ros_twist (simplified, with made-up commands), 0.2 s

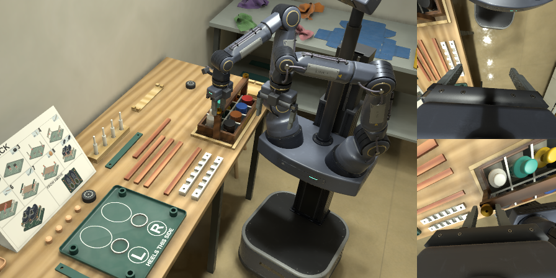R 259 -368 162, 0 -1 -100, -100 10 0, 40. L 371 -72 321, 0 0 -100, 0 100 0, 110. Base. Camera 1483 401 1175, -65 -43 -63, -58 81 5

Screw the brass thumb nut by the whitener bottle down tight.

right_twist: {linear: {x: 0.001, y: 0.001, z: 0.001}, angular: {x: 0.01, y: 0.01, z: 2.14}}
right_gripper: {position: 0.040}
left_twist: {linear: {x: 0.000, y: 0.000, z: 0.000}, angular: {x: 0.00, y: 0.00, z: 0.00}}
left_gripper: {position: 0.110}
cmd_vel: {linear: {x: 0.000, y: 0.000}, angular: {z: 0.00}}
